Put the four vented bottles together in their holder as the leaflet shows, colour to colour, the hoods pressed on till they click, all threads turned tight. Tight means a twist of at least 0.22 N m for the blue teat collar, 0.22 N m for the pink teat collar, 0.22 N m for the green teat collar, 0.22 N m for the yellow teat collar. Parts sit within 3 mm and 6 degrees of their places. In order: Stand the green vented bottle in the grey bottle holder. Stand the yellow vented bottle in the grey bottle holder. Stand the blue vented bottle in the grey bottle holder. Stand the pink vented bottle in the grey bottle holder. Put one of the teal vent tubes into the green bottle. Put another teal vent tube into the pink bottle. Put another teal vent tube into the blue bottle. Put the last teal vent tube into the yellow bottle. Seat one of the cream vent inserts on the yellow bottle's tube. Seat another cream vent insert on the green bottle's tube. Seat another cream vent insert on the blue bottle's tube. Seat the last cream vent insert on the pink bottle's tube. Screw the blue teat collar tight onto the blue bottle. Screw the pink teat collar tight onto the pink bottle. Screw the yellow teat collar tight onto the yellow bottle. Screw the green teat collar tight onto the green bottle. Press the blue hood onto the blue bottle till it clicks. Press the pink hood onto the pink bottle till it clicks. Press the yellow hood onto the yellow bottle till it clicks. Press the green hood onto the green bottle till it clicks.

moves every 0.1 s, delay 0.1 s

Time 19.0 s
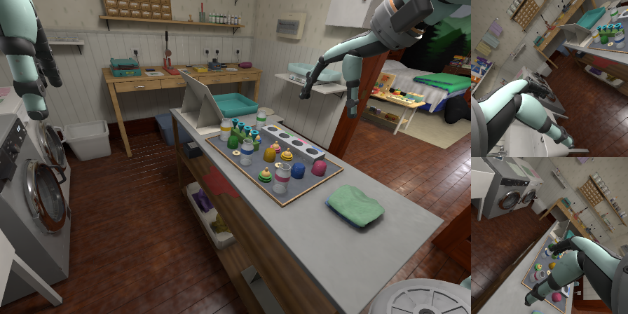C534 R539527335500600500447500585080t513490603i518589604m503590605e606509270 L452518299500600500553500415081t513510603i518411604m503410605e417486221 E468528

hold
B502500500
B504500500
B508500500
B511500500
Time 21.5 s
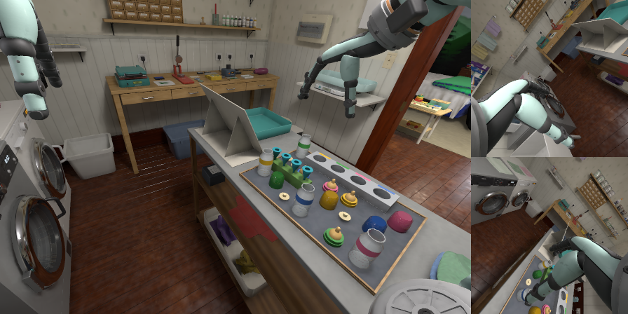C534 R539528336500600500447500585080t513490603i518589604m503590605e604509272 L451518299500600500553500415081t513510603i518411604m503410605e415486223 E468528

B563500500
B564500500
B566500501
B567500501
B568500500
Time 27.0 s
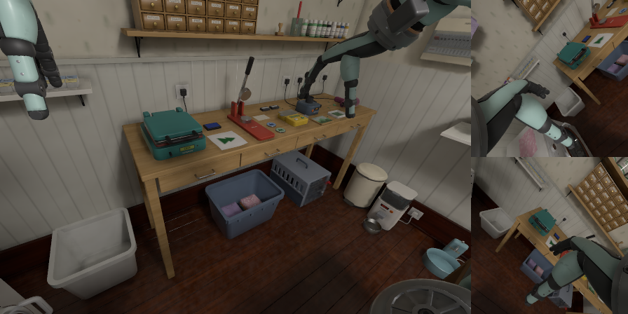C534 R539527336500600501447499585080t513490603i518589604m503590605e604509273 L451518299500600500553500415081t513510603i518411604m503410605e415486223 E468528

B521499470
B525499464
B530498458
B534498452
B537498447
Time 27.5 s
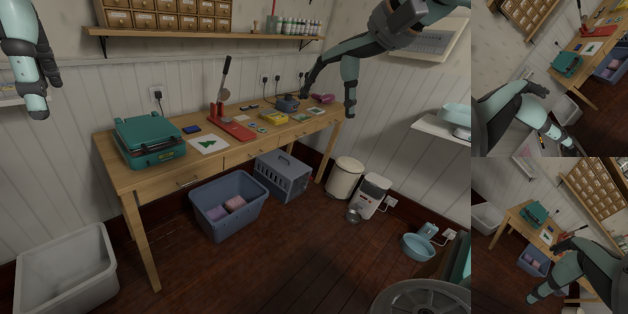C534 R539527336500600500447500585080t513490603i518589604m503590605e604509273 L451518299500600500553500415081t513510603i518411604m503410605e415486223 E468528

B540497442
B544497438
B547497433
B550496429
B552495426
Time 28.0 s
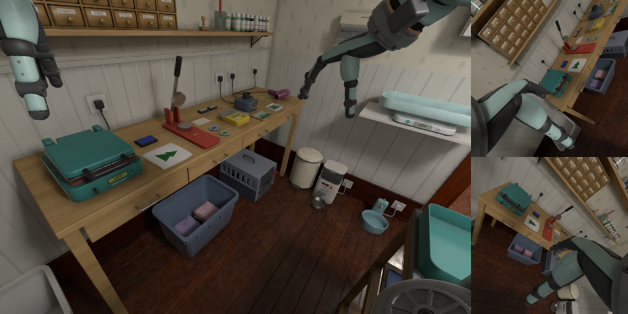C534 R539527336500600500447500585080t513490603i518589604m503590605e605509272 L451518299500600500553500415081t513510603i518411604m503410605e416486223 E468528

B554495424
B555495422
B556495420
B557495418
B558495418
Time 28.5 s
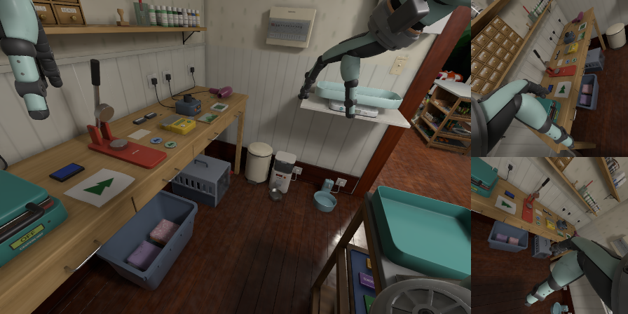C534 R539527336500600500447500585080t513490603i518589604m503590605e605509272 L451518299500600500553500415081t513510603i518411604m503410605e416486223 E468528

B558495418
B557495418
B556495419
B556495421
B554495423
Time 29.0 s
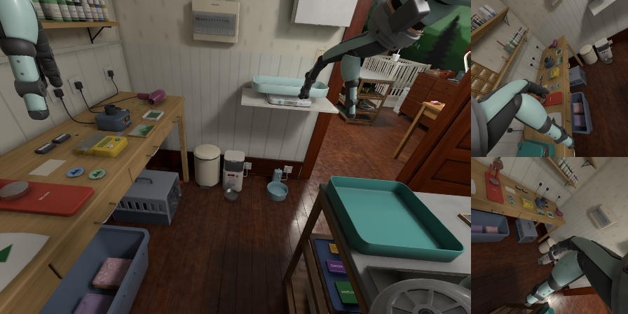C534 R539527336500600500447500585080t513490603i518589604m503590605e605509272 L451518299500600500553500415081t513510603i518411604m503410605e416486222 E468528

B552495425
B550496429
B548497433
B545497436
B542497440
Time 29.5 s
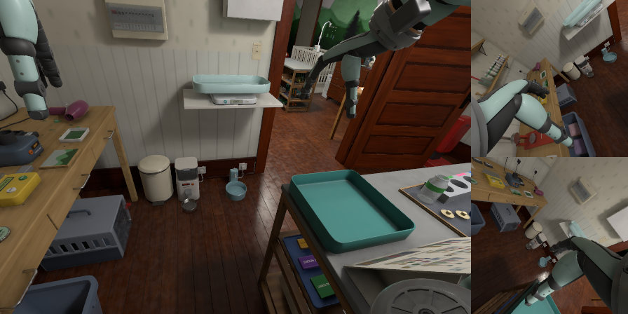C534 R539527336500600500447500585080t513490603i518589604m503590605e605509271 L451518299500600500553500415081t513510603i518411604m503410605e416486222 E468528

B538497446
B534498452
B531498457
B527498462
B522499468
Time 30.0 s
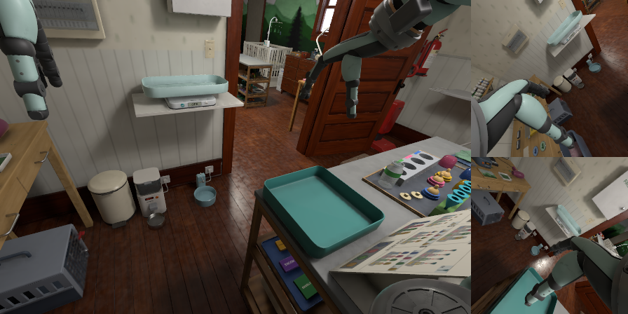C534 R539527335500600500447500585080t513490603i518589604m503590605e605509271 L451518299500600500553500415081t513510603i518411604m503410605e416486222 E468528

B517500475
B513500482
B508500488
B504500494
B504500499
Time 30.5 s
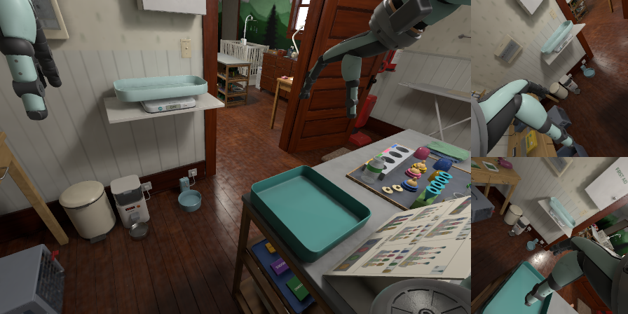C534 R539527335500600500447500585080t513490603i518589604m503590605e605509271 L451518299500600500553500415081t513510603i518411604m503410605e416486221 E468528

B509500501
B516500500
B524500500
B532500500
B538500500
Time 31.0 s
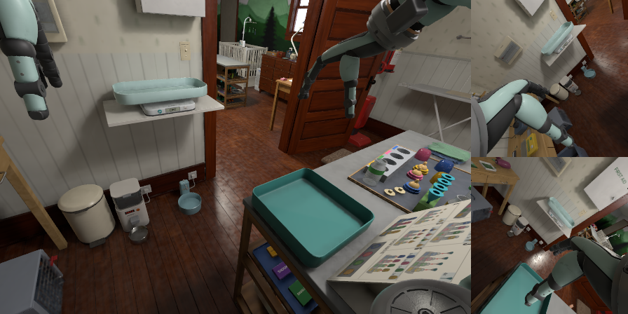C534 R539527336500600501447499585080t513490603i518589604m503590605e603509274 L451517299500600500553501415081t513510603i518411604m503410605e414486224 E468528

B544500500
B550500500
B555500500
B559500500
B562500499
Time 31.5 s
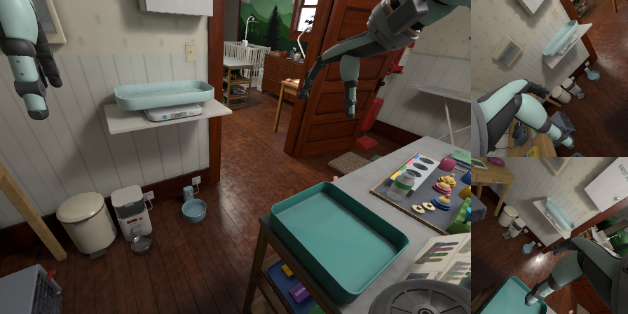C534 R539527336500600500447499585080t513490603i518589604m503590605e604509273 L451518299500600500553500415081t513510603i518411604m503410605e415486223 E468528

B565500499
B566500500
B567500500
B567500500
B566500500
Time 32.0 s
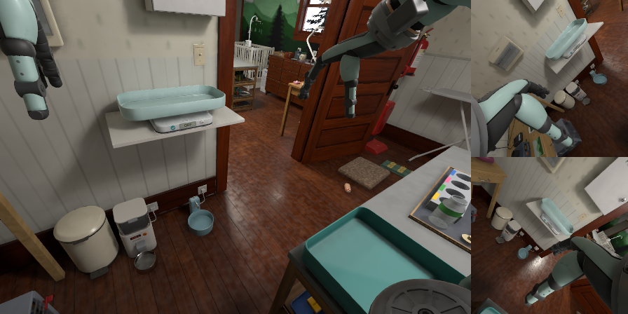C534 R539528336500600500447500585080t513490603i518589604m503590605e605509272 L451518299500600500553500415081t513510603i518411604m503410605e415486222 E468528

B564499499
B561499499
B557500500
B552501500
B547500500
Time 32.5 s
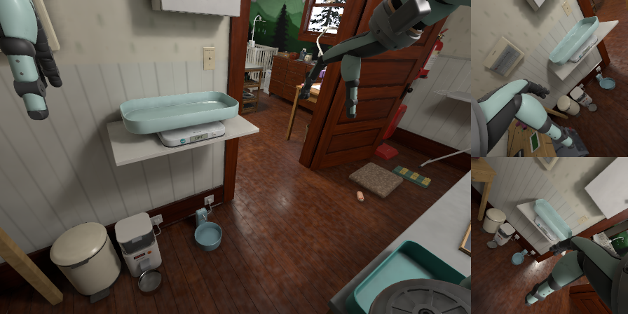C534 R539528335500600500447500585080t513490603i518589604m503590605e605509270 L451518299500600500553500415081t513510603i518411604m503410605e416486221 E468528

B542500500
B536500500
B529500500
B521500500
B513500500
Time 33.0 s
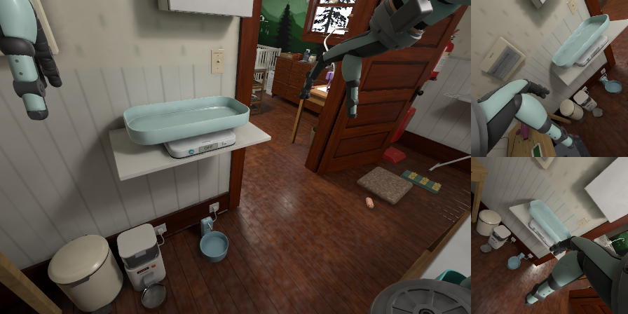C534 R539528335500600500447500585080t513490603i518589604m503590605e605509270 L451518299500600500553500415081t513510603i518411604m503410605e416486221 E468528

B506500499
B503500497
B505500492
B509500486
B514500479
